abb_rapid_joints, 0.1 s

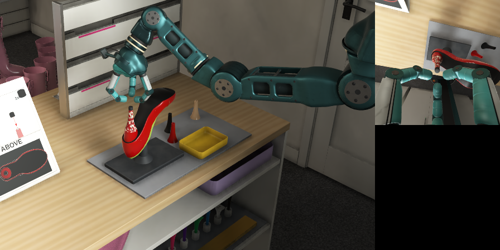R joints 1 70 56 32 -99 138, 685 52 1145, 0 0 -100, -58 -82 0, 25, tips 0 -20 137, 18 10 137, -18 10 137. Torso joints 702. Base. Camera -67 1321 1955, 35 -78 -52, -90 -44 5
MoveAbsJ [0.5,69.7,56.2,32.3,-99.0,137.7], vmax, fine, tool0;
g_MoveTo 24.6;
Set_thumb [0.0,-20.4,136.7];
Set_index [17.9,10.4,136.6];
Set_middle [-17.9,10.3,136.6];
Set_torso [702.5];
Set_base [0.0,0.0,0.0];

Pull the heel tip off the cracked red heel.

MoveAbsJ [0.6,69.1,56.7,32.3,-98.7,137.5], vmax, fine, tool0;
Set_thumb [0.0,-20.7,136.3];
Set_index [18.4,10.0,136.7];
Set_middle [-18.4,10.0,136.7];
